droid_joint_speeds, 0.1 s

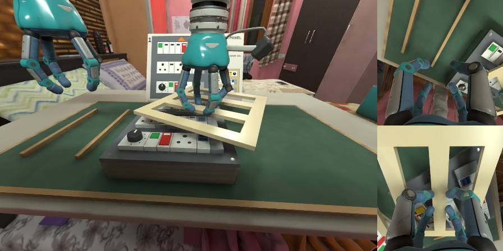R joints 96 15 -79 78 94 -84 -37, 431 57 104, 0 1 -100, -48 88 1, 34, tips 0 -24 121, 23 0 122, 0 23 122, -26 0 122. L joints 108 81 -103 126 -75 73 54, 372 294 152, -1 1 -100, 99 -11 -1, 55, tips 0 34 123, 34 0 123, 0 -34 123, -34 0 123. Torso joints 394. Camera 165 22 210, 84 21 -50, 24 -97 0

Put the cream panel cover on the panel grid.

[0.09, -0.39, 0.09, -0.12, -0.03, -0.04, -0.89, 0.85, 0.000, 0.000, 0.000, 0.000, 0.000, 0.000, 0.000, 0.000, 0.000, 0.000, 0.000, 0.000, 0.00, -0.01, 0.00, 0.00, 0.00, 0.00, 0.01, 0.56, 0.000, 0.000, 0.000, 0.000, 0.000, 0.000, 0.000, 0.000, 0.000, 0.000, 0.000, 0.000, 0.000]
